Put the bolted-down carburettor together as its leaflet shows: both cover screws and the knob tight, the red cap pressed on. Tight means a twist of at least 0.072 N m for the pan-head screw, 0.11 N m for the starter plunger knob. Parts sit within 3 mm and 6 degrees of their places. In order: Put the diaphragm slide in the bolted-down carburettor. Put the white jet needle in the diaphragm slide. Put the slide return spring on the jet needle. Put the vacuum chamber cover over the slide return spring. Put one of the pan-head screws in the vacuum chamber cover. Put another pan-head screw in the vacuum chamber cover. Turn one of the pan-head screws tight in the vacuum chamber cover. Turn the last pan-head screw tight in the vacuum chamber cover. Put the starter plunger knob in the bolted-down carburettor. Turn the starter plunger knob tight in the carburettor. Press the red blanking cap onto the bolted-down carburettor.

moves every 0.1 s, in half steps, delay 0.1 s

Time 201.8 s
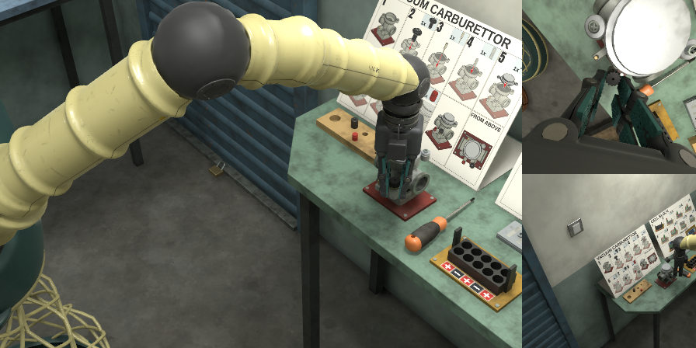C540 R551736519500600500595500469021e476615449

R484498512498606501500e472466566
R488498507500570500500
hold
R497498502501508502500
hold
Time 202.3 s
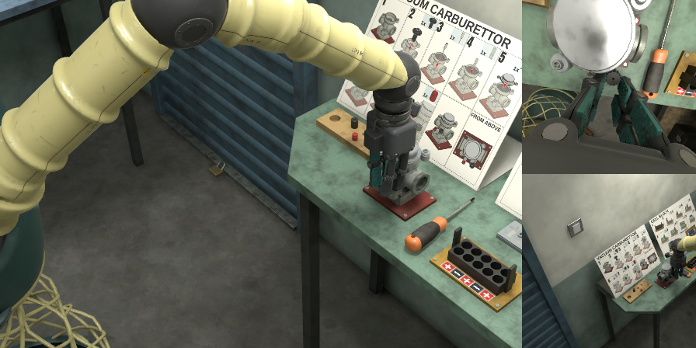C540 R549736521500600500552500415021e471608462

hold
R504498495500454500515
R510498490501408502510
R513498490501390502500
R514502492500402500470
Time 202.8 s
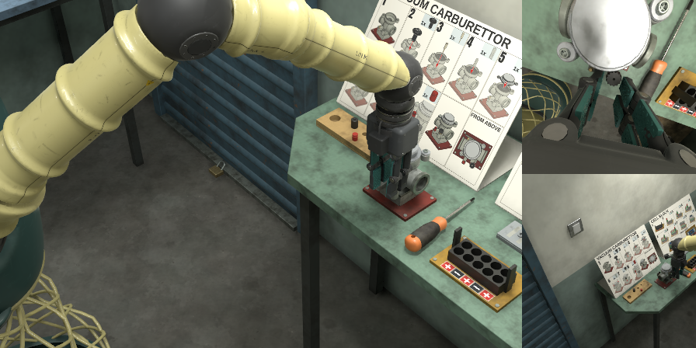C540 R549735520500600500576500436031e473611456

R506500498500460500500e513518470
R494498502500526500500
R489498506500560500500
R489498508500568500500
R489498508500568500500
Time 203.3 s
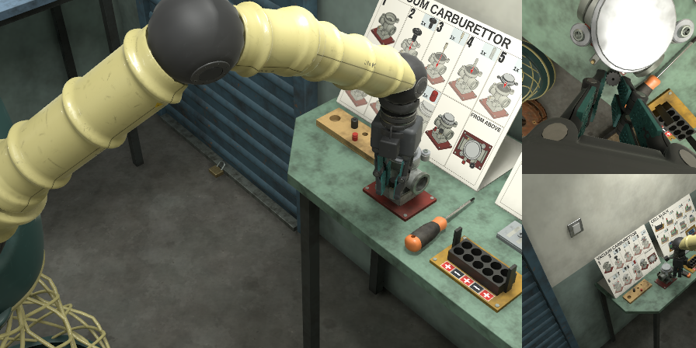C540 R550736520500600500587500451021e475613453

R490498507500562500500
R491498504500540500500
hold
hold
hold
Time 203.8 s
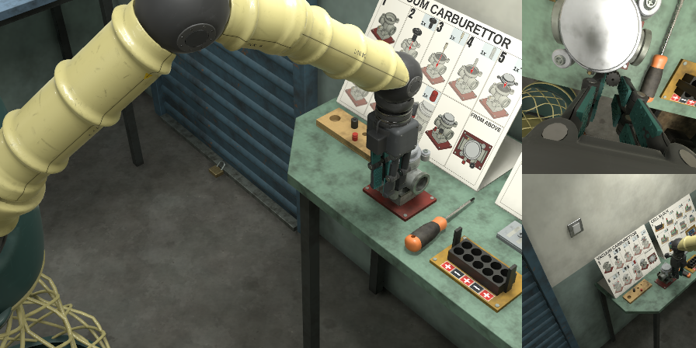C540 R549736521500600500560500420021e471609461

R498498501500500500500
hold
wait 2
R498498501500500500515
R498498501500500500507
hold
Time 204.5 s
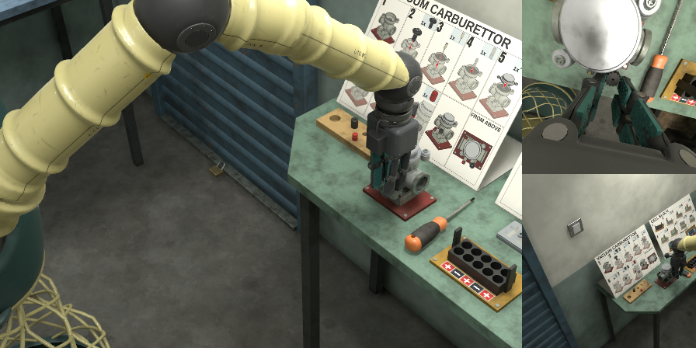C540 R549736521500600500560500420024e471609461

R500500500
R500492500
R498472501500496500500
R495446506500482500500
R493422518500462500500
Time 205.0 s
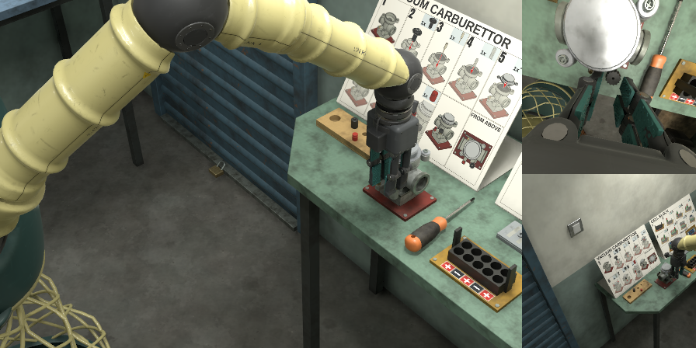C540 R549733521500600500561500421028e470608461

R491416534501444502500
R486434558500434503500
R481464582498426501500e514516509
R476498598500418500500
R475522601500412500500
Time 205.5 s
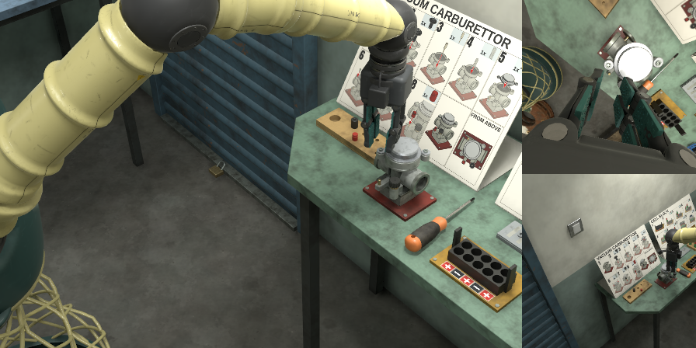C540 R546716533500600500593500462028e469606457

R476540595500408500500
R475552594501408502500
R477558592501410502500e546562538
R479562588503414500500
R477568587503420500500
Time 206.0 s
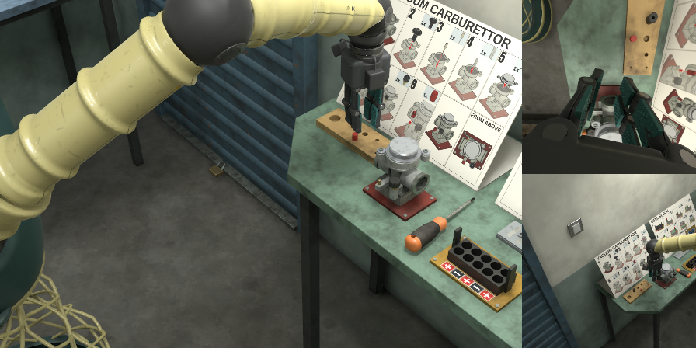C540 R540726559500600499590501544028e480619468

R479566578503428500500
R480562567502442499500
R487552550502460499500
R492538529502478499500
R497522512503490500500
